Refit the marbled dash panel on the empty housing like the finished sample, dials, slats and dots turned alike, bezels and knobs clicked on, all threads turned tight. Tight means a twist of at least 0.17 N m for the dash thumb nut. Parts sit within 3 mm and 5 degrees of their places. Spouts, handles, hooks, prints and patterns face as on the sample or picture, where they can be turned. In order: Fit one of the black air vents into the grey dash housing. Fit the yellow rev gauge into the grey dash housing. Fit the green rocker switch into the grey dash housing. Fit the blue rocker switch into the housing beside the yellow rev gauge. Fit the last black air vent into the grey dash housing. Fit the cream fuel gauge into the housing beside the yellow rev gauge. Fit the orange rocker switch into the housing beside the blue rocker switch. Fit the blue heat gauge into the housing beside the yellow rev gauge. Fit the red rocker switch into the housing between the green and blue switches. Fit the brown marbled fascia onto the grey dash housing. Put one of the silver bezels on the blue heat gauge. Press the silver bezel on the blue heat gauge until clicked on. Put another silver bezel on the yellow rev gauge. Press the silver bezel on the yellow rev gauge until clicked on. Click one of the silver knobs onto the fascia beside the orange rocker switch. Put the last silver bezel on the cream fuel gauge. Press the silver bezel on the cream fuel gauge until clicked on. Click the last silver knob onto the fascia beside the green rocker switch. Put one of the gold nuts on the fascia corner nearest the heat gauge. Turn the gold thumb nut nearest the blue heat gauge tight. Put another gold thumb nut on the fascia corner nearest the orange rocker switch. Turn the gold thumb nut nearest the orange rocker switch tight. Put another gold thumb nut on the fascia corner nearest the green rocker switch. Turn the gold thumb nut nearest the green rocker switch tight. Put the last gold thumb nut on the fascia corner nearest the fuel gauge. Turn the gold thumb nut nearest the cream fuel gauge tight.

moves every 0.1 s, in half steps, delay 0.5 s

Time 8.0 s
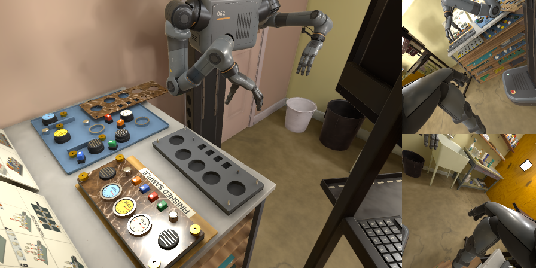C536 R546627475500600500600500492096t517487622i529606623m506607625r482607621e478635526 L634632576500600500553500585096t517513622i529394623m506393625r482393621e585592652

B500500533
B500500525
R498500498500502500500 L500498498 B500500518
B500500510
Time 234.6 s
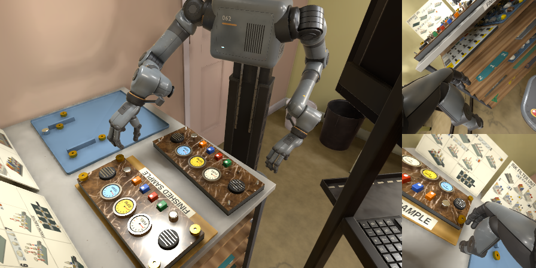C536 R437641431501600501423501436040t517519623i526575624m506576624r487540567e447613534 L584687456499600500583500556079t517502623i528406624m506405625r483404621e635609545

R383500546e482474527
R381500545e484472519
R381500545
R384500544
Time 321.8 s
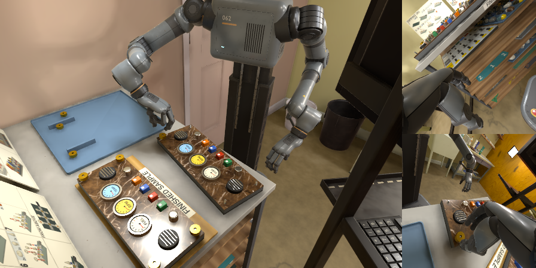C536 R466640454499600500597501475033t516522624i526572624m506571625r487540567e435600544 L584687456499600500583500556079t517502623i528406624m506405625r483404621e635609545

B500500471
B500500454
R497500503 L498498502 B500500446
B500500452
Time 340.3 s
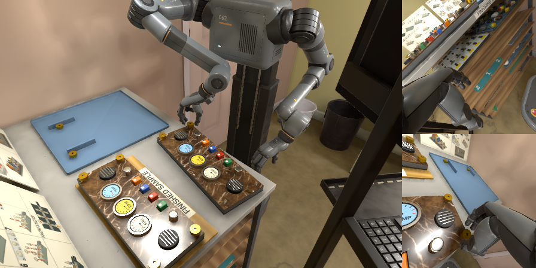C536 R492648470500600500407500536032t517522624i526571625m506570625r487540567e451553499 L569687453500600500591500541079t517502623i528406624m506405625r483404621e635610531

R500502500500518500500t503527489i499486495r500500497
R500502500500538500500t503527489i499484495m500485494r500500497
R500502502500558500500t503526490i499485495r500500497e495514503
R500502502500578498500r500500497
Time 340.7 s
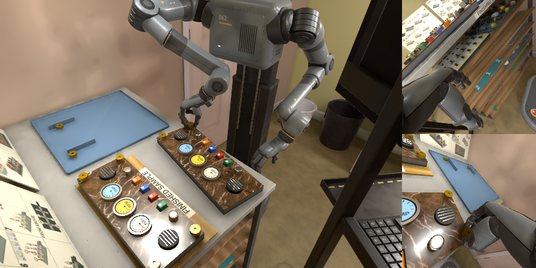C536 R492650471500600500407500536021t517529624i525566626m506567625r487540567e451555499 L569687453500600500591500541079t517502623i528406624m506405625r483404621e635610531

R500502502500594498500t504525490m500486494r500500497
R500502502500600498500t504524491i499486496m500487495r500500497e479522520
R502502502500602500500t503523492i499487496m500488495
R502502502500602500500t503523492r500501498e471510530
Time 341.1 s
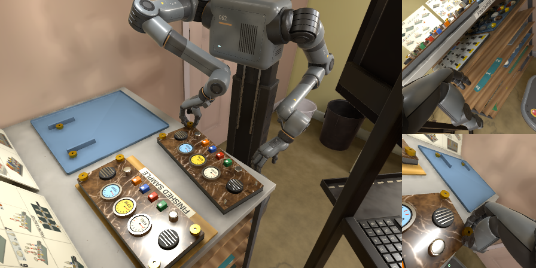C536 R492650471500600500413500550018t516531623i525565625m506565625r487540563e451556499 L569687453500600500591500541079t517502623i528406624m506405625r483404621e635610531

R502502502500600498500t503522492m500489496
R502502502500602498500i499488496r500501499
R502502502500602498500t502522493r500501499e456502558
R502500502498602498500r500501499
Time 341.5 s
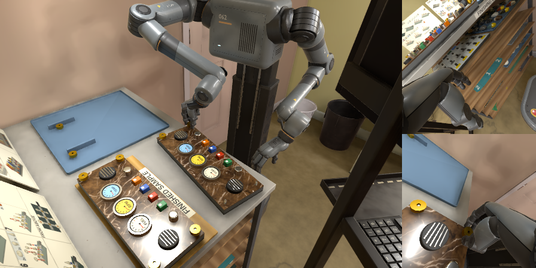C536 R492650471500600500461500592018t517530623i525564625m506565624r487540559e448561501 L569687452500600501591500541079t517502623i528406624m506405625r483404621e634609531

R502500502498602500500t502523492i499488496r500501499e457492572
R504502501500600500500
R504502499500600498500e468480571
R502500498498600498500
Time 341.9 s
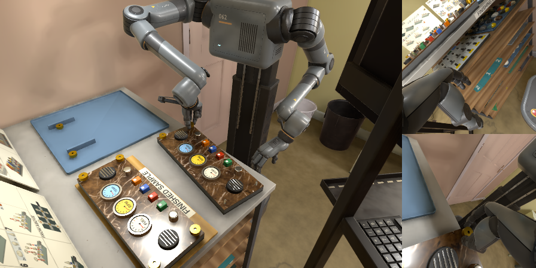C536 R492650472500600500536500593018t517530623i525564625m506564624r487541558e441563510 L569687452500600501591500541079t517502623i528406624m506405625r483404621e634609531

R502502498498598500500
R502502498500578500500e488464544
R503500497500554500500
R503500497500528500500
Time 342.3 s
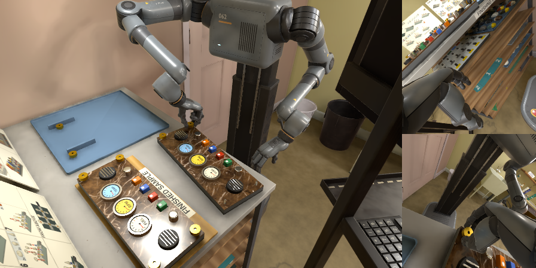C536 R492650472499600500590501543018t516529623i525564624m506564624r486542556e432561525 L569687453500600500591500541079t517502623i528406624m506405625r483404621e634609531

R503500497498510500500
hold
hold
R503500497500498500500t503518495i499492498m500492497
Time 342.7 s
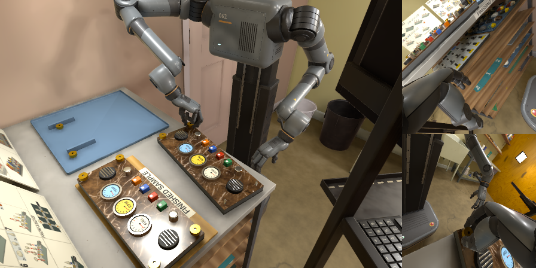C536 R492650472500600500597500476018t516529623i525564624m506564624r486542556e428555537 L569687453500600500591500541079t517502623i528406624m506405625r483404621e634608531

Rt501506498i500497499m500497499
R501500496t500499500i500501500m500501500
Ri500501500
Rt500499500i500502500m500502500
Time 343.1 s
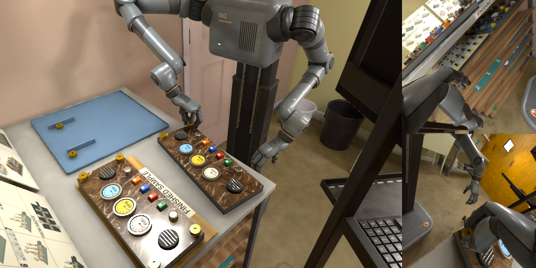C536 R492650472500600500593500463018t516529623i525564624m506564624r486542556e427553539 L569687453500600500591500541079t517502623i528406624m506405625r483404621e634608531

Rt500499500i500503500m500503500
Rt500496500i501506500m500506500r500499502
Rt500495500i501506500m500506500r500499505
Rr500499505
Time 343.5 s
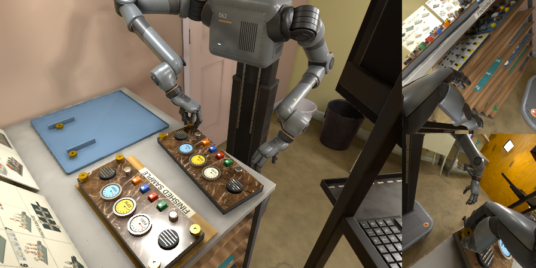C536 R492650472500600500593500464021t516527623i525564624m506564625r486542556e427553539 L569687453500600500591500541079t517502623i528406624m506405625r483404621e634608531

R500500502t500498500r500499506
Rr500499505
R500494502r500499504
R500488500
